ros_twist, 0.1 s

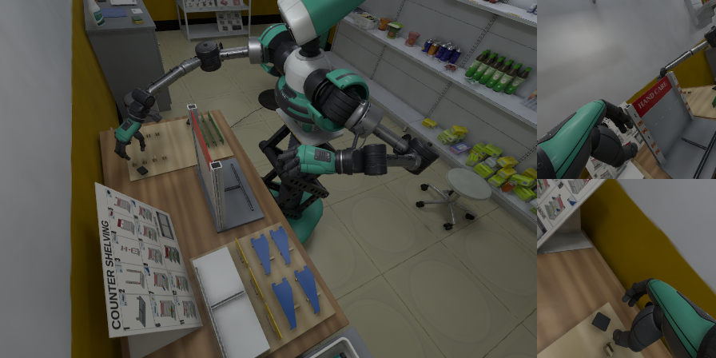R 700 -136 862, 2 0 -100, 91 41 2, 50, tips 14 15 125, 24 80 125, 6 79 125, -10 40 66, -22 39 59. L 305 350 1097, 35 -40 -85, -75 43 -51, 24, tips 15 -27 124, 24 -66 126, 6 -66 125, -10 -40 66, -22 -39 60. Base. Camera 598 728 1582, -35 -56 -75, -89 44 9

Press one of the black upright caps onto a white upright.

right_twist: {linear: {x: 0.000, y: 0.000, z: -0.146}, angular: {x: -0.03, y: -0.01, z: 0.01}}
right_gripper: {position: 0.050}
right_thumb: {thumb_x: 0.000, thumb_y: 0.000, thumb_z: 0.000}
right_index: {index_x: 0.000, index_y: 0.000, index_z: 0.000}
right_middle: {middle_x: 0.000, middle_y: 0.000, middle_z: 0.000}
right_ring: {ring_x: 0.000, ring_y: 0.000, ring_z: 0.000}
right_little: {little_x: 0.000, little_y: 0.000, little_z: 0.000}
left_twist: {linear: {x: 0.000, y: 0.000, z: 0.000}, angular: {x: 0.00, y: 0.00, z: 0.00}}
left_gripper: {position: 0.024}
left_thumb: {thumb_x: 0.000, thumb_y: 0.000, thumb_z: 0.000}
left_index: {index_x: 0.000, index_y: 0.000, index_z: 0.000}
left_middle: {middle_x: 0.000, middle_y: 0.000, middle_z: 0.000}
left_ring: {ring_x: 0.000, ring_y: 0.000, ring_z: 0.000}
left_little: {little_x: 0.000, little_y: 0.000, little_z: 0.000}
cmd_vel: {linear: {x: 0.000, y: 0.000}, angular: {z: 0.00}}
